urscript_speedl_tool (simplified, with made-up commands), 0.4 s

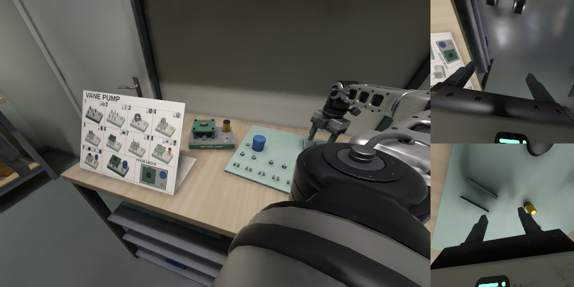R 421 362 505, 0 100 0, 32 0 -95, 66. L -309 152 105, 0 100 0, -61 0 -79, 110. Base. Head -52 36. Camera 439, 0 59 81, 100 0 0

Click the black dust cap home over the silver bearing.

right: speedl(in_tool([0.196, 0.169, 0.032, 0.00, -0.01, -0.03]), a=5)
right: rq_move(102)
left: speedl(in_tool([0.000, 0.000, 0.000, 0.00, 0.00, 0.00]), a=5)
left: rq_move(0)
set_base([0.000, 0.000, 0.000])
set_head([0.00, 0.00])
